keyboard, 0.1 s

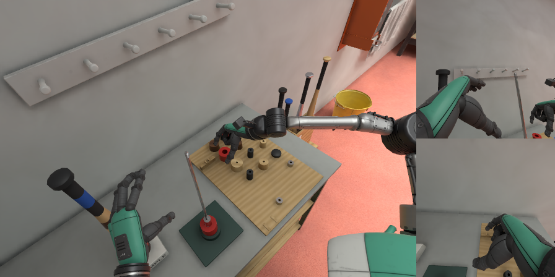R -21 584 460, -50 84 -24, -41 1 91, 49, tips 15 2 125, 15 88 126, 6 44 73, -10 40 65, -22 40 59. L -164 427 223, 21 44 87, 46 75 -48, 96, tips 15 12 123, 21 -106 124, 4 -106 125, -13 -107 122, -28 -104 102. Base. Camera 839, -9 75 66, 99 11 0

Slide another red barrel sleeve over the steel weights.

R> d2 f14 w18 e2 z3
